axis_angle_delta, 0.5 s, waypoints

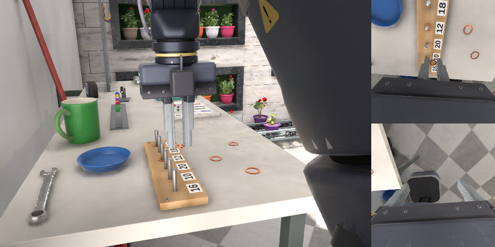R 476 -172 978, 0 0 -100, 0 -100 0, 110. L 482 239 874, 0 0 -100, 0 -100 0, 15. Camera 43 326 1030, 94 -21 -28, -22 -97 -2

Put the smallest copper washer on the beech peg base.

right position: -0.1 0.0 -0.1; rotation: -0.21 -0.98 0.01 0.1
left position: -1.0 1.9 -1.0; rotation: 0.73 0.68 0.03 0.2; gripper: 1.1
